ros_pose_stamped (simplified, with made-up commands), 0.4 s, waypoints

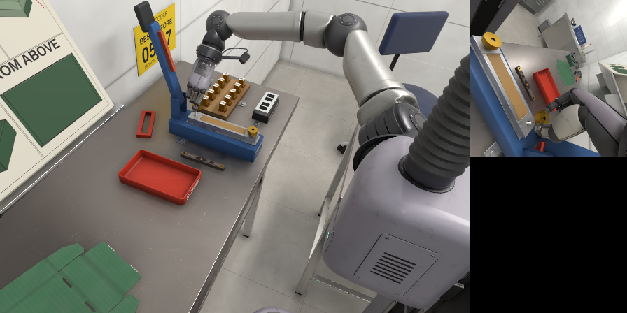R 515 -275 103, 20 4 -98, -17 99 1, 11, tips 12 22 105, 14 53 106, 6 38 52, -9 36 47. Base. Camera 186 395 645, 21 -69 -69, -92 -38 10
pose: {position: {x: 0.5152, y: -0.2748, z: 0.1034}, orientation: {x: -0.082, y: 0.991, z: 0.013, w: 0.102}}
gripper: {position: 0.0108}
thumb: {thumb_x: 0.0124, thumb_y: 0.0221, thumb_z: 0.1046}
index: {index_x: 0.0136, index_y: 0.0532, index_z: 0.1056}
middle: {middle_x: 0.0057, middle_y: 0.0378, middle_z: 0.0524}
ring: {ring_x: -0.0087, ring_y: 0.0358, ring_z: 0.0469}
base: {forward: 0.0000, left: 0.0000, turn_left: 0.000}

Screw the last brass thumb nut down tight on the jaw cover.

pose: {position: {x: 0.5198, y: -0.2815, z: 0.0957}, orientation: {x: -0.081, y: 0.991, z: 0.010, w: 0.104}}
gripper: {position: 0.0000}
thumb: {thumb_x: 0.0154, thumb_y: 0.0401, thumb_z: 0.0996}
index: {index_x: 0.0159, index_y: 0.0360, index_z: 0.0995}
middle: {middle_x: 0.0057, middle_y: 0.0380, middle_z: 0.0522}
ring: {ring_x: -0.0087, ring_y: 0.0360, ring_z: 0.0467}
